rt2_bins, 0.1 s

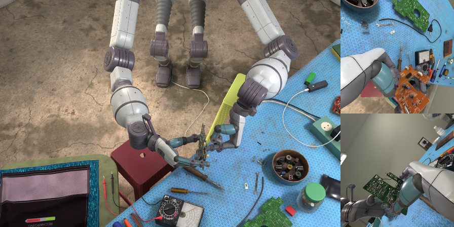R 1034 116 129, -15 99 3, 98 15 16, 72, tips 18 -8 153, 22 118 155, 7 51 135. L 1009 139 116, 38 -88 -30, -29 -42 86, 0, tips 29 -54 100, 26 -60 154, 8 -55 93. Camera 1746 44 1397, -56 -3 -83, -6 100 0

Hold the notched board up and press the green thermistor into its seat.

0 128 128 128 128 128 128 133 128 128 128 128 128 128 128 129 130 128 127 128 127 128 128 255 128 128 128 128 128 128 128 128 128
